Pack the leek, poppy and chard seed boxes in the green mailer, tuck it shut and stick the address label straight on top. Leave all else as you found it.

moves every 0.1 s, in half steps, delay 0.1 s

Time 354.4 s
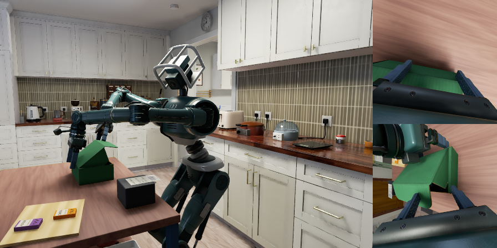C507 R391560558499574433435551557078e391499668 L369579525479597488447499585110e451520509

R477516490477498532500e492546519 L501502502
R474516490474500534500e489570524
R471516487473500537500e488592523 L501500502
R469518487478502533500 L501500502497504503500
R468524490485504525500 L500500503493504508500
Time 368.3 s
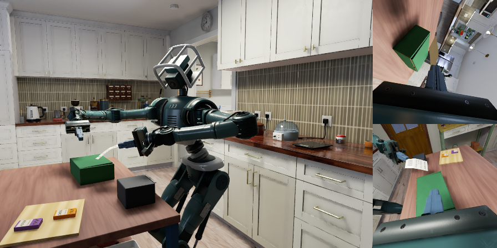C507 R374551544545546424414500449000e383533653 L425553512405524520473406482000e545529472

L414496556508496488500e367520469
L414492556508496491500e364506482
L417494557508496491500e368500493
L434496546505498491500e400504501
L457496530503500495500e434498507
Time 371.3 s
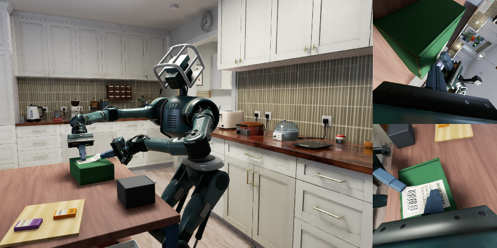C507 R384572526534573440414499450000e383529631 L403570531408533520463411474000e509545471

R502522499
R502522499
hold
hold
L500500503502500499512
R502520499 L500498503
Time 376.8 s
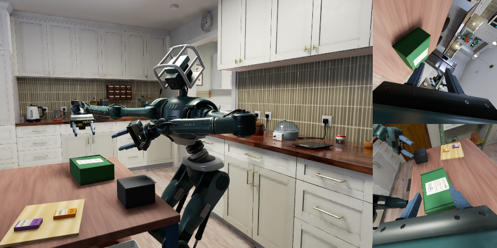C507 R377546550543554427414500450070e384527658 L428549504408533520463411474050e551526474

hold
hold
hold
hold
hold
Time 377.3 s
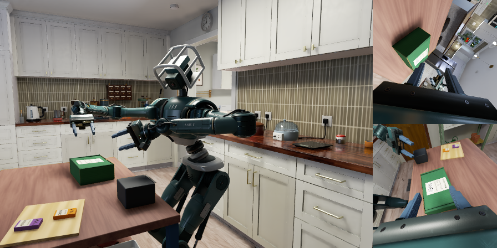C507 R377546550543554427414500450070e384527658 L428549504408533520463411474050e551526474

hold
hold
hold
hold
hold
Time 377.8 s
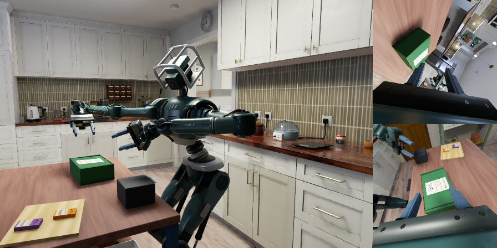C507 R377546550543554427414500450070e384527658 L428549504408533520463411474050e551526474

done
